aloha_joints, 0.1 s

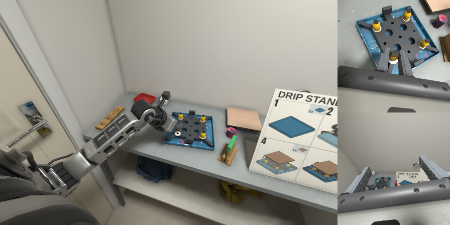R joints 102 61 -37 123 -97 76 39, 397 -179 585, 86 48 -19, 49 -87 0, 110. L joints 10 34 -8 111 -145 66 5, 519 273 78, 70 -18 -69, -25 -97 0, 21. Torso joints 465. Base. Head 33 38. Camera 112 47 501, 66 43 -61, 55 -84 0
[0.171, 0.600, -0.134, 1.933, -2.536, 1.150, 0.081, 0.19, 1.777, 1.058, -0.641, 2.153, -1.697, 1.332, 0.686, 1.00, 0.465, 0.000, 0.000, 0.000, 0.577, 0.661]

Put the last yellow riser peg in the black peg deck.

[0.155, 0.584, -0.157, 1.899, -2.543, 1.099, 0.053, 0.00, 1.777, 1.059, -0.641, 2.153, -1.697, 1.332, 0.686, 1.00, 0.465, 0.000, 0.000, 0.000, 0.575, 0.659]
